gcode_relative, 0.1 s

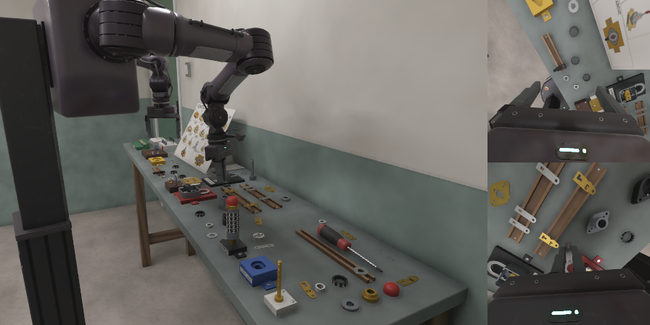R 420 -6 70, 3 -8 -100, -85 -53 2, 12. L 380 364 171, 0 0 -100, 77 -64 1, 110. Base. Camera -157 -923 411, 57 78 -26, 81 -59 -1

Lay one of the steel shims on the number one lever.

T1 G91 G1 X-14.8 Y10.7 Z0.1 A-0.2 B-0.3 C-7.5 S8.6
